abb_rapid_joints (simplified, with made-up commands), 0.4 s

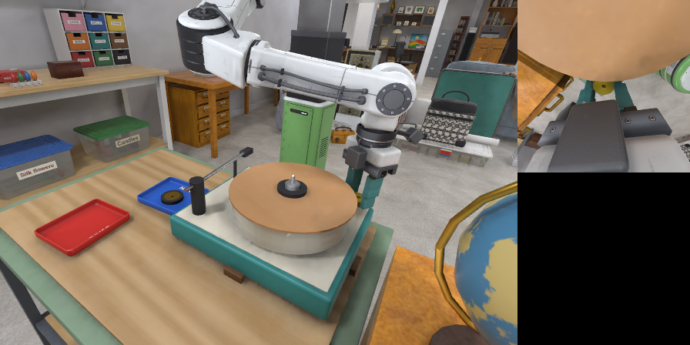R joints -26 70 -96 85 -109 83 -42, 475 471 901, 0 0 -100, -42 -91 0, 37. Torso joints 509. Base. Camera 982 618 1208, -67 -57 -47, -66 75 4
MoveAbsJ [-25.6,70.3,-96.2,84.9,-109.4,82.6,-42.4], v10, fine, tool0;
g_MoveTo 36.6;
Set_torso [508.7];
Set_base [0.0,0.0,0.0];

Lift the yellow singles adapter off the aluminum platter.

MoveAbsJ [-25.9,69.0,-97.3,83.3,-110.4,81.0,-43.1], v50, fine, tool0;
g_MoveTo 53.6;
